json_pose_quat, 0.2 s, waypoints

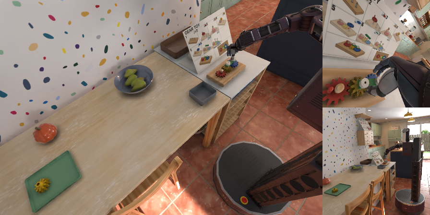R 559 -165 138, 0 1 -100, 84 -54 0, 36, tips 13 15 104, 20 64 105, 5 63 105, -9 34 55, -18 33 50. Base. Camera 54 605 809, 54 -25 -81, -55 -83 -11
{"arm": {"position": [0.559, -0.165, 0.138], "rotation": [0.002, -0.877, -0.481, -0.002], "gripper": 0.036, "thumb": [0.013, 0.015, 0.104], "index": [0.020, 0.064, 0.105], "middle": [0.005, 0.063, 0.105], "ring": [-0.009, 0.034, 0.055], "little": [-0.018, 0.033, 0.050]}, "base": [0.000, 0.000, 0.000]}

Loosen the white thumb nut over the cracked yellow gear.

{"arm": {"position": [0.564, -0.165, 0.131], "rotation": [0.000, -0.906, -0.422, 0.000], "thumb": [0.013, 0.016, 0.104], "ring": [-0.009, 0.034, 0.056], "little": [-0.017, 0.033, 0.050]}}
